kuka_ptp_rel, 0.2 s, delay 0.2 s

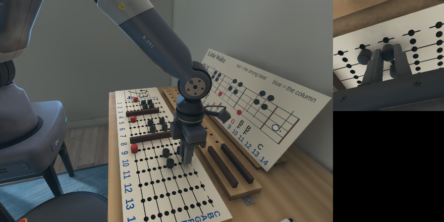R joints 18 53 84 0 44 -17, 517 -151 26, -1 0 -100, -1 -100 0, 20. Torso joints 506. Base. Camera 359 -481 383, 25 83 -50, 96 -28 1

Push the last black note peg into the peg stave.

PTP_REL {A1 -0.02, A2 0.26, A3 -0.07, A4 0.00, A5 -0.18, A6 0.02}
GRIP(0.0)
